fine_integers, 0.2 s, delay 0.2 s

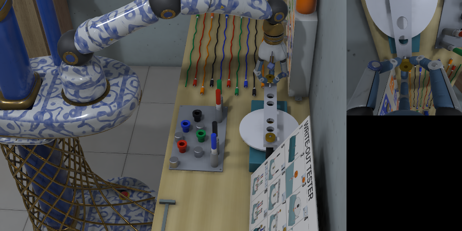R 659 62 157, 0 0 -100, -81 59 -1, 23, tips 0 -15 146, 18 11 146, -19 12 146. Base. Camera 544 -1331 1302, -11 72 -68, 99 8 -7
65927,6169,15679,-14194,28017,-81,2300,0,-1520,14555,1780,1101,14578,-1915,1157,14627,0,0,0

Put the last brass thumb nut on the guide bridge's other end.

66131,5925,15460,-14191,28017,-80,786,0,-525,14128,-231,429,13643,208,247,13526,4,4,0
